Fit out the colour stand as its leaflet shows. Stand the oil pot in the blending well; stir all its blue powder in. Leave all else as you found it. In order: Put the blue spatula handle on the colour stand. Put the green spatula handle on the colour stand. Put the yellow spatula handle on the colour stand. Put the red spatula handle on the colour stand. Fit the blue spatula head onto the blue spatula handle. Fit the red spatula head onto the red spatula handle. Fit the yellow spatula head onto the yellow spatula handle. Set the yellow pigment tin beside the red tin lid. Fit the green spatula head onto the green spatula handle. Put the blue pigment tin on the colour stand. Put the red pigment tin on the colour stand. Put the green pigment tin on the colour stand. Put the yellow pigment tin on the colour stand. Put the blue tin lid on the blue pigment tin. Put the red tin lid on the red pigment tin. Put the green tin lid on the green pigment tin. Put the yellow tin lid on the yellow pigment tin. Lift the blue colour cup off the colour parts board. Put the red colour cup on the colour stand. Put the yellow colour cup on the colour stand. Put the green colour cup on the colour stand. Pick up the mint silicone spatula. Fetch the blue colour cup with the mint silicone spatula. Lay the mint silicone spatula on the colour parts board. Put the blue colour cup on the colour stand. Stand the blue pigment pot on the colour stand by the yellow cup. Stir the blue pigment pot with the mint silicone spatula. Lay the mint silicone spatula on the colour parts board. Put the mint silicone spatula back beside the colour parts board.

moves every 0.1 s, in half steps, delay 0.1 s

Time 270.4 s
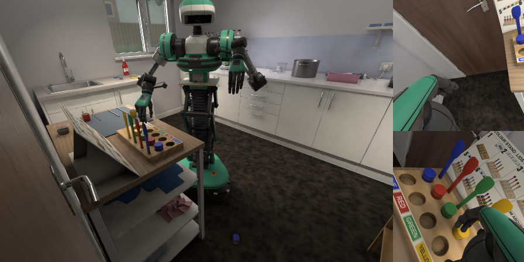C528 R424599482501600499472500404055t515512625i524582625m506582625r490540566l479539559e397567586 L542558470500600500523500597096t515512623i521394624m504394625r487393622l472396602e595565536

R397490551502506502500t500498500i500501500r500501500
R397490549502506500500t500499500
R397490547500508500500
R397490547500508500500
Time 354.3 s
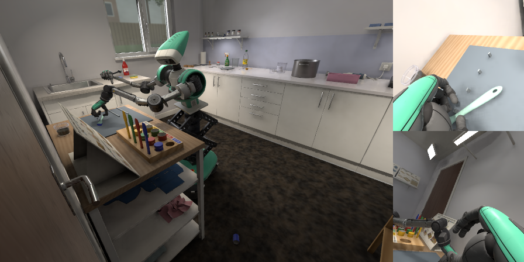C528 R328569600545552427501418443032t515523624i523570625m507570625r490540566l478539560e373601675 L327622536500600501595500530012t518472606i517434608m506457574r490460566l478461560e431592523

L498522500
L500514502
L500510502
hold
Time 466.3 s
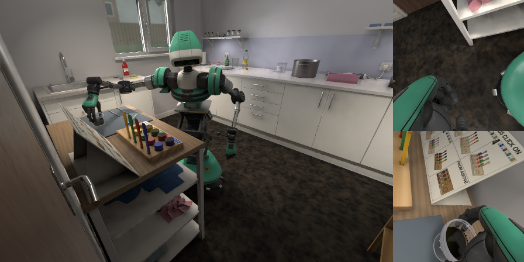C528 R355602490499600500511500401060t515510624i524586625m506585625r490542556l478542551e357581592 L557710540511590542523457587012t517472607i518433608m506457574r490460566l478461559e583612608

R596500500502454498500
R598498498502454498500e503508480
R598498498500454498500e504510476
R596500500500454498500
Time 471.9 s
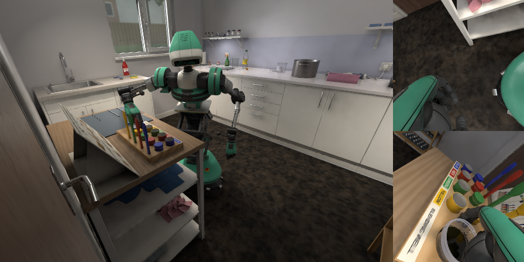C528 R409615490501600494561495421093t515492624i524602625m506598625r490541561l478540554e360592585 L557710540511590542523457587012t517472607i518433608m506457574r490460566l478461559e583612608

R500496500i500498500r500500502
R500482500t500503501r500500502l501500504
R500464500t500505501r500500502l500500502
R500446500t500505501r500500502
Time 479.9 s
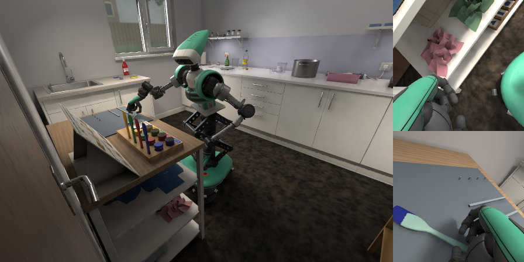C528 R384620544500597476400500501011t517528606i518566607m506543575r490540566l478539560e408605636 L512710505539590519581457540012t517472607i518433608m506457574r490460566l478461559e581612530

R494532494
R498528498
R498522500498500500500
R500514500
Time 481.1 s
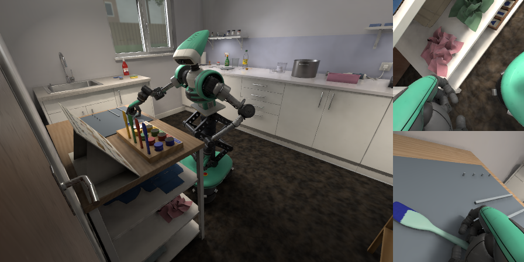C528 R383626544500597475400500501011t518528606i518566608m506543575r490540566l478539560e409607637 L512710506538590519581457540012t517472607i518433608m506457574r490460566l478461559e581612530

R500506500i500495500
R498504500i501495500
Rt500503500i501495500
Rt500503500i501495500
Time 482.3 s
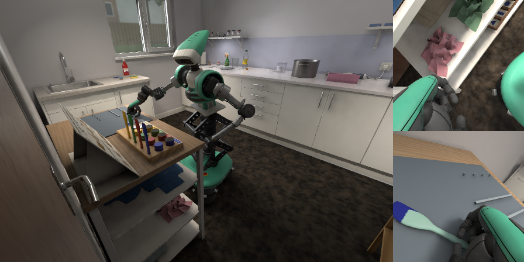C528 R383626543500597475400500501001t518534606i519556608m506543572r490540564l479539558e409607637 L512710505538590519581457540012t517472607i518433608m506457574r490460566l478461559e581612530

Rt500503499l500500498
Rr500501498
hold
hold
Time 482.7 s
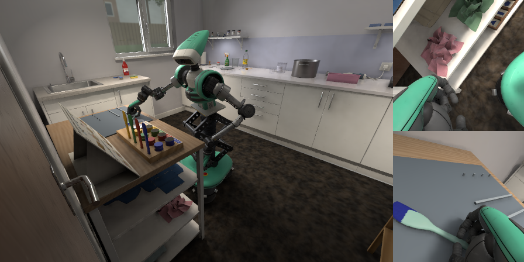C528 R383625543500597475400500501001t518534606i519556608m507543569r490541561l479540556e409607637 L512710505538590519581457540012t517472607i518433608m506457574r490460566l478461559e581612530

hold
hold
R498498500
R498492500
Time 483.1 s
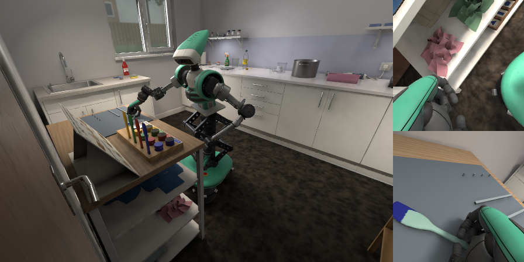C528 R383625543500597475400500501001t518534606i519556608m507543569r490541561l479539556e409607637 L512710505538590519581457540012t517472607i518433608m506457574r490460566l478461559e581612530

R498486500
R500482500t500504498i501494497m500501498r499500499l500501498
R502480500t500503498i501495497m500500497r499501498
R502480500m500500497r500501497l500501498
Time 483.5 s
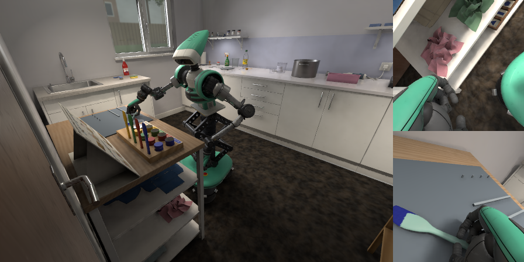C528 R383622544500597475400500501001t518534607i519556608m507544568r490541560l478540554e408606636 L512710505538590519581457540012t517472607i518433608m506457574r490460566l478461559e581612530

R500486500m500500497r500501498l500501498
R500492500m500501498
hold
hold
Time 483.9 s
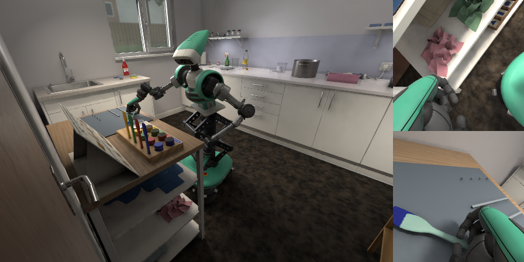C528 R383621544500597475400500501002t518534607i519556608m507544565r490542558l478541553e408605636 L512710505538590519581457540012t517472607i518433608m506457574r490460566l478461559e581612530

hold
hold
hold
hold
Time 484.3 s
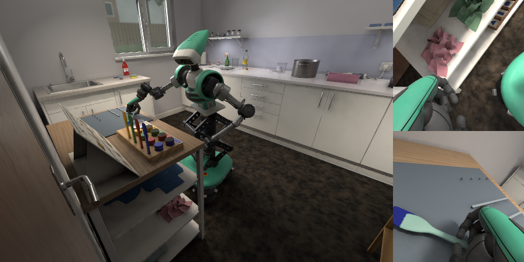C528 R383621543500597475400500501002t518534607i519556608m507545565r490542558l478541553e408605635 L512710505538590519581457540012t517472607i518433608m506457574r490460566l478461559e581612530

R500498500
hold
Rm500500499r500501499l500500499
hold
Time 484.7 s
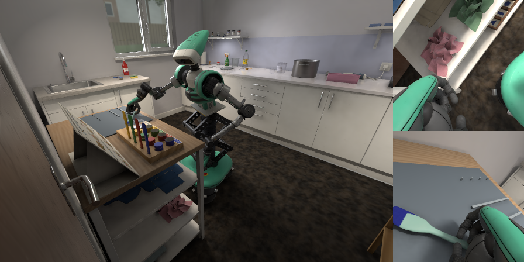C528 R383620543500597475400500501002t518534607i519556608m507545565r490542558l478541552e408605635 L512710505538590519581457540012t517472607i518433608m506457574r490460566l478461559e581612530

hold
hold
R502486500504492506500
R502468498509484513500
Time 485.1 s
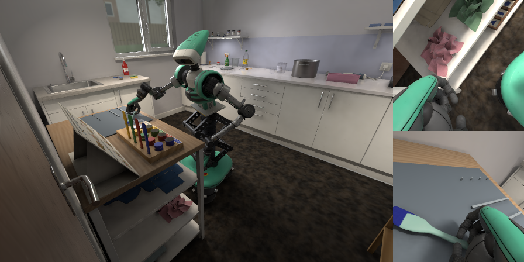C528 R383620543499597476400499499002t518534607i519556608m507545564r490543557l478541552e408605635 L512710505539590519581457540012t517472607i518433608m506457574r490460566l478461559e581612530

R506448494514474523500
R507436489516468531500
R511428483516462535500e480452495
R513428477518460537500
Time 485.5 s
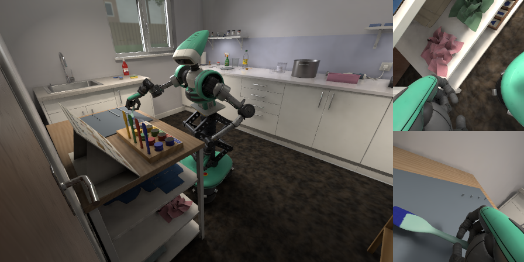C528 R384608542484597484405480477002t518534607i519556608m507545564r490543557l478541552e404598634 L512710505538590519581457540012t517472607i518433608m506457574r490460566l478461559e581612530

R516428471520460537500
R520432467520460537500
R522434463518458537500t500504498i501494497r500500499
R523438456518458537500
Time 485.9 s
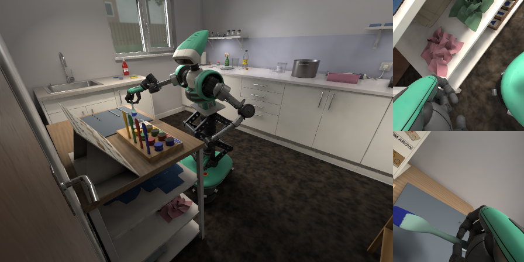C528 R387594535462592490423462448002t518534607i519556608m507545564r490543557l478541552e402589631 L512710505539590519581457540012t517472607i518433608m506457574r490460566l478461559e581612530

R523442452518458537500t500505497i501494496m500500499
R525446450519460539500t500506497i501493496e495454480
R527450448519460539500t501507496i502492495
R527452446518460537500t501508496i502491495
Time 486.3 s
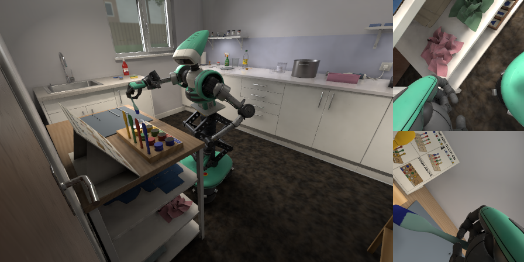C528 R391582525441580488453454425001t518534607i519556608m507545563r490543556l478541551e401580627 L512710505538590519581457540012t517472607i518433608m506457574r490460566l478461559e581612530

R526458444518458537500t501509495i502490494
R528462442518458537500l500501499
R528464440518458537500
R530464440518458537500e503460480
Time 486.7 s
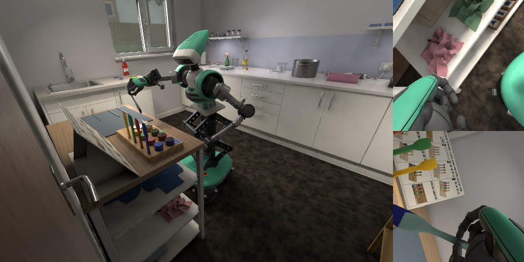C528 R397574513427564478489458410001t518534607i520556608m507545563r490543556l478542551e401573622 L512710505539590519581457540012t517472607i518433608m506457574r490460566l478461559e581612530

R528466440518458537500
R528470438518458537500
R528474436520458537500
R528480436518460537500
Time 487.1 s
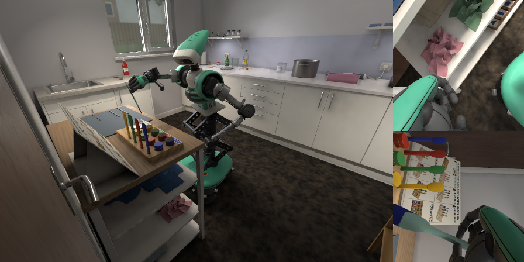C528 R402567500420548464525472407001t518534607i520556608m507545563r490543556l478542551e402566617 L512710505538590519581457540012t517472607i518433608m506457574r490460566l478461559e581612530

R528492440518460535500
R524508444516462531500
R516520463514472523500
R507526482509482515500e502494498
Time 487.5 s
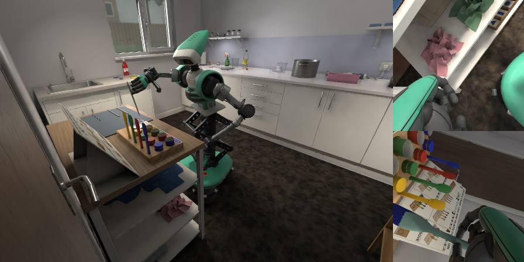C528 R407567489421534449551491414001t518534606i520556608m507545563r490543556l478542551e404562613 L512710505538590519581457540012t517472607i518433608m506457574r490460566l478461559e581612530

R502522494505490508500e498498506
R500514498500494504500t500506497i500493496
R500508500500496500500t501503498i500495497m500501500
Rt500503498
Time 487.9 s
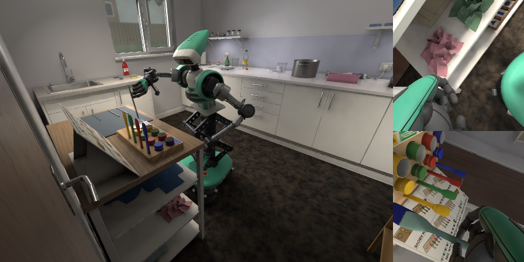C528 R408571488422532446556495417001t518534607i519556608m507545563r490543556l478542551e404562614 L512710505539590519581457540012t517472607i518433608m506457574r490460566l478461559e581612530

R500500500l501499501
hold
hold
R504502502500500506500
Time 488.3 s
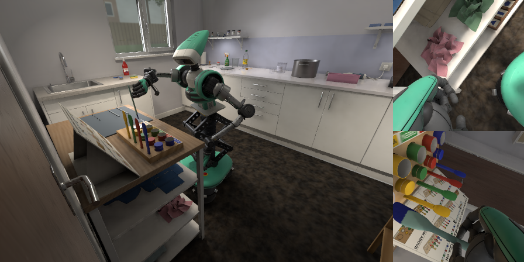C528 R408571488423532445556495417002t518534607i519556608m507545563r490543556l478541551e404562614 L512710505538590519581457540012t517472607i518433608m506457574r490460566l478461559e581612530

R506506502501500512500
R508510501499500516500
R506512502499500514500
R504518502
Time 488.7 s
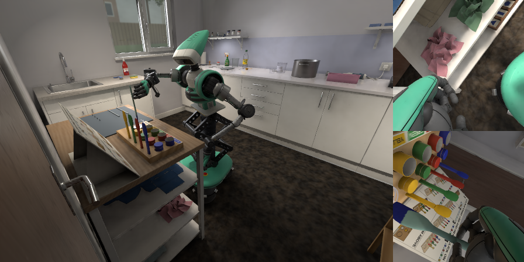C528 R409572488420525445556500417002t518534607i519556608m507545563r490543556l478541551e404563614 L512710505538590519581457540012t517472607i518433608m506457574r490460566l478461559e581612530

R502526502
R500546500
R500560500
R500558500
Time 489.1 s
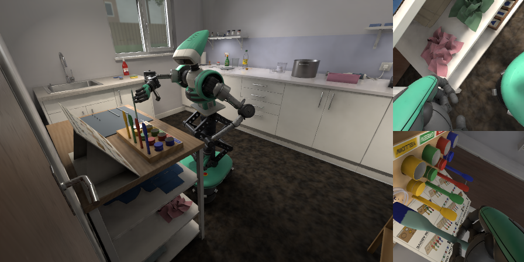C528 R409581488420524445556500417002t518534607i519556608m507545563r490543556l478541551e403569614 L512710505538590519581457540012t517472607i518433608m506457574r490460566l478461559e581612530

R500544500500500502500
R500526500
R500512500
hold
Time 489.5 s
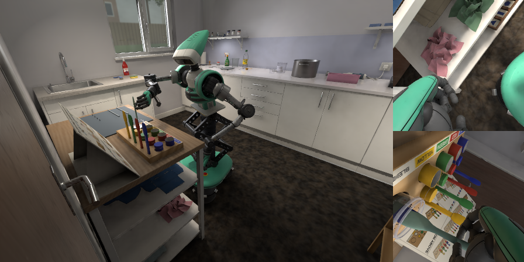C528 R409587488420524445556501417002t518534607i519556608m507545563r490543556l478541551e403573614 L512710505538590519581457540012t517472607i518433608m506457574r490460566l478461559e581612530

R500500502
hold
hold
hold
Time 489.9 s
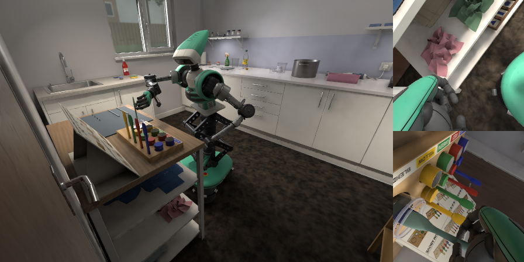C528 R409587488420524445556501417002t518534607i519556608m507545563r490543556l478541551e403573614 L512710505538590519581457540012t517472607i518433608m506457574r490460566l478461559e581612530

R500502500
R500506498
R500510498500500498500
R500512500e502500496
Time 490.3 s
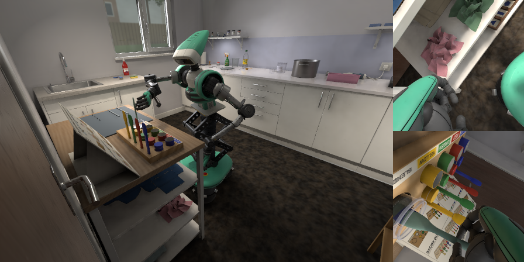C528 R409588488420524445556501417002t518534607i519556608m507545563r490543556l478541551e404574614 L512710505538590519581457540012t517472607i518433608m506457574r490460566l478461559e581612530

R500512500
R500512500
R500498500t501504498i501494497
hold
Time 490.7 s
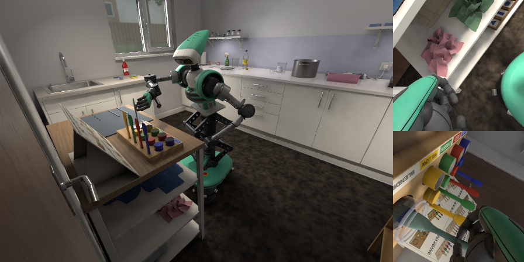C528 R409589488420524445556500417002t517534606i519556608m507545563r490543556l478541551e404574614 L512710506538590519581457540012t517472607i518433608m506457574r490460566l478461559e581612530

Rl500501500
hold
hold
hold
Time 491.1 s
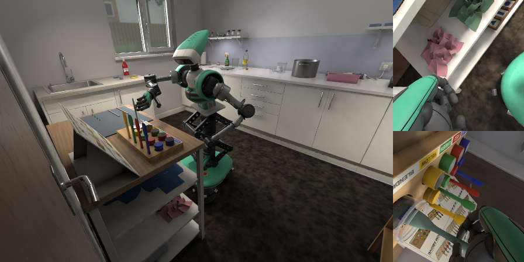C528 R409589488420524445556500417002t518534607i519556608m507545563r490543556l478542551e403573614 L512710505538590519581457540012t517472607i518433608m506457574r490460566l478461559e581612530

Ri501495497
Rt500504498
hold
Rm500499501
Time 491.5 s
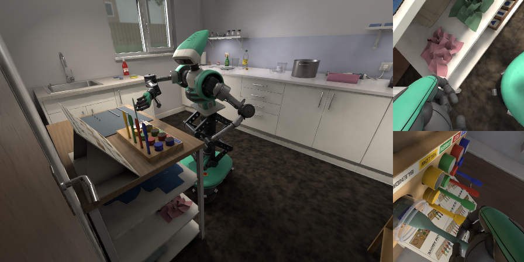C528 R409589488420524445556500417002t518534607i519556608m507545563r490543556l478542551e404573614 L512710505539590519581457540012t517472607i518433608m506457574r490460566l478461559e581612530

hold
hold
hold
hold
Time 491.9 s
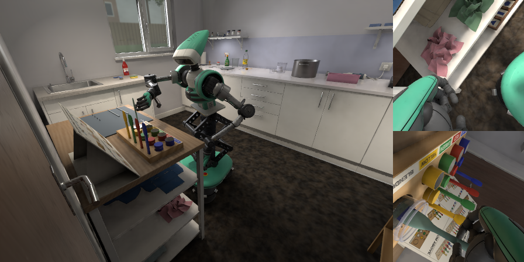C528 R409589488420524445556500417001t518534607i519556608m507544564r490543556l478542551e404573614 L512710505538590519581457540012t517472607i518433608m506457574r490460566l478461559e581612530

hold
hold
hold
hold
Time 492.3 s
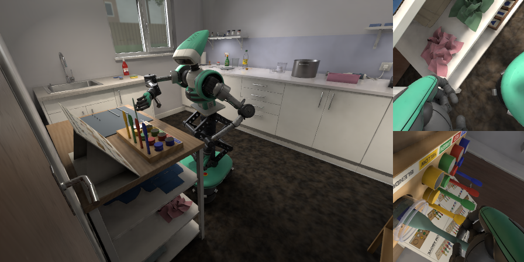C528 R409589488420524445556500417001t518534607i519556608m507544564r490543556l478542551e404573614 L512710505538590519581457540012t517472607i518433608m506457574r490460566l478461559e581612530

hold
hold
hold
hold
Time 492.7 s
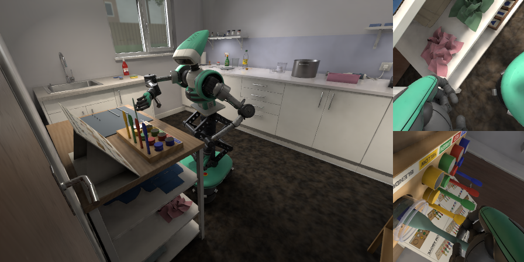C528 R409589488420524445556500417001t518534607i519556608m507544564r490543556l478542551e404573614 L512710505538590519581457540012t517472607i518433608m506457574r490460566l478461559e581612530

hold
hold
hold
hold
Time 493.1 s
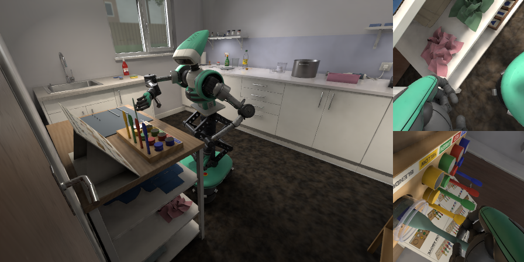C528 R409589488420524445556500417001t518534607i519556608m507544564r490543556l478542551e404573614 L512710505538590519581457540012t517472607i518433608m506457574r490460566l478461559e581612530

hold
hold
hold
hold
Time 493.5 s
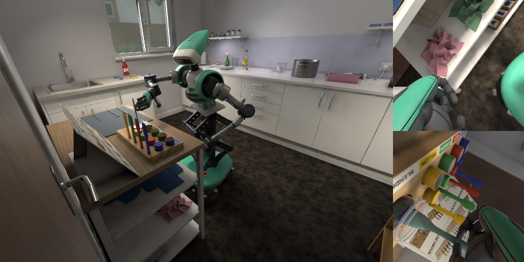C528 R409589488420524445556500417001t518534607i519556608m507544564r490543556l478542551e404573614 L512710505538590519581457540012t517472607i518433608m506457574r490460566l478461559e581612530

hold
hold
hold
hold
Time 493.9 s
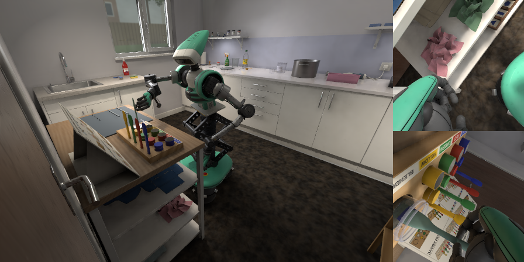C528 R409589488420524445556500417001t518534607i519556608m507544564r490543556l478542551e404573614 L512710505538590519581457540012t517472607i518433608m506457574r490460566l478461559e581612530

hold
hold
hold
hold
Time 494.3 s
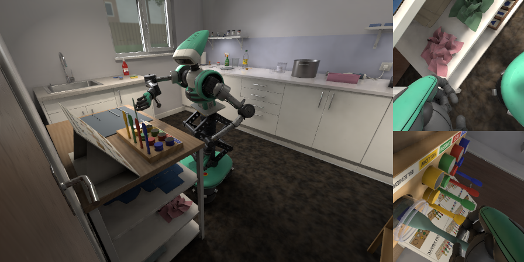C528 R409589488420524445556500417001t518534607i519556608m507544564r490543556l478542551e404573614 L512710505538590519581457540012t517472607i518433608m506457574r490460566l478461559e581612530

hold
hold
hold
hold
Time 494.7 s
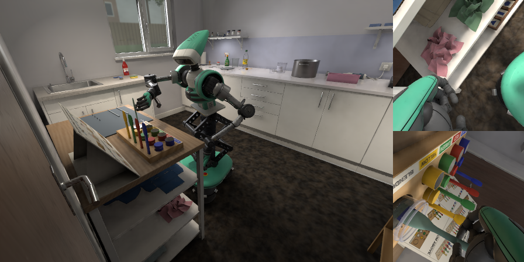C528 R409589488420524445556500417001t518534607i519556608m507544564r490543556l478542551e404573614 L512710505538590519581457540012t517472607i518433608m506457574r490460566l478461559e581612530

hold
hold
R515498511
R523496521
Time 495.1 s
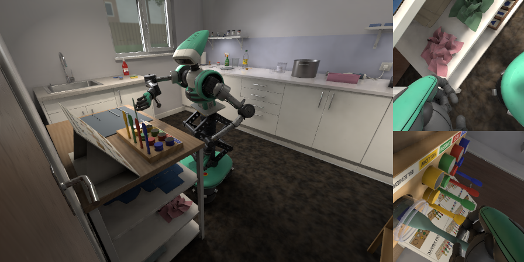C528 R410589489420524445556500417001t518534607i519556608m507544564r490543556l478542551e403574614 L512710505539590519581457540012t517472607i518433608m506457574r490460566l478461559e581612530

R505496516
R474498500
R459500479
R470500468
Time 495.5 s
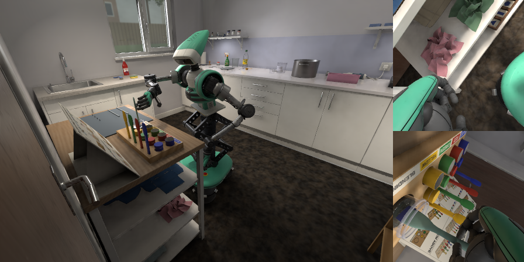C528 R407588489420524445556500417001t518534607i519556608m507544564r490543556l478542551e403574615 L512710505538590519581457540012t517472607i518433608m506457574r490460566l478461559e581612530

R503498478
R532498498t500505497
R541498521t500504497
R530500532
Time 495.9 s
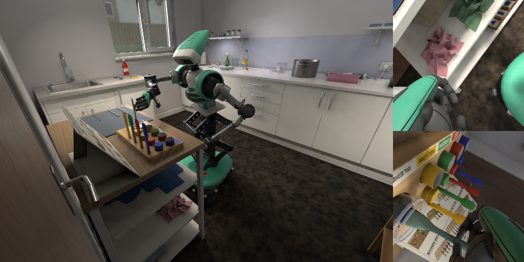C528 R410588488420524445556500417001t518534607i519556608m507544564r490543556l478542551e404574613 L512710505538590519581457540012t517472607i518433608m506457574r490460566l478461559e581612530

R498500524
R468500504t500505497m500500499
R461500481t500504498
R472500468
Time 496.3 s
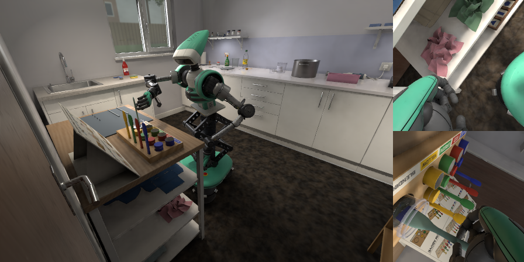C528 R407588489420524445556500417001t518534607i519556608m507544563r490543556l478542551e403574615 L512710505539590519581457540012t517472607i518433608m506457574r490460566l478461559e581612530

R503500478
R530498498e503498488
R541498521e498500504
R530500532m500500501e495500516
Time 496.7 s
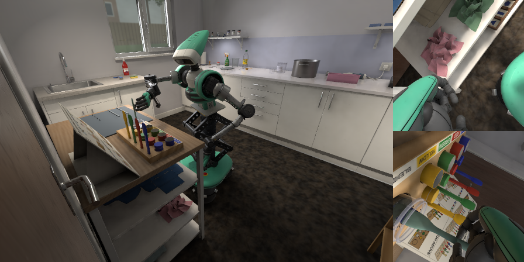C528 R410588488420524445556500417001t518534607i519556608m507544563r490543556l478542551e404574613 L512710505539590519581457540012t517472607i518433608m506457574r490460566l478461559e581612530

R497498522l501499500e493500520
R470500502t500505497e497498510
R459500481500502500500t500504498e502496494
R470500468
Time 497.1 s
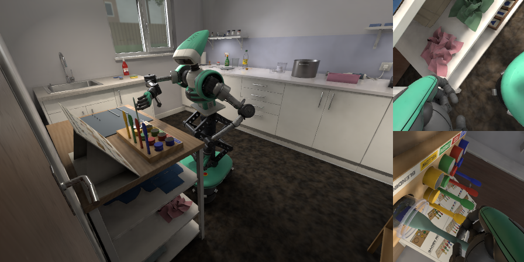C528 R407588489420524446556500417001t518534607i519556608m507544564r490543556l479541551e403574615 L512710505539590519581457540012t517472607i518433608m506457574r490460566l478461559e581612530

R503500478
R532498498t500504497
R541498521
R530500532
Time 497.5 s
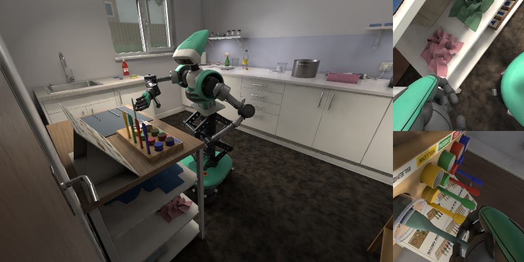C528 R410588488420524446556500417001t518534607i519556608m507544564r490543556l479541551e404574613 L512710505538590519581457540012t517472607i518433608m506457574r490460566l478461559e581612530

R497500522
R470500504
R461498481
R470498468
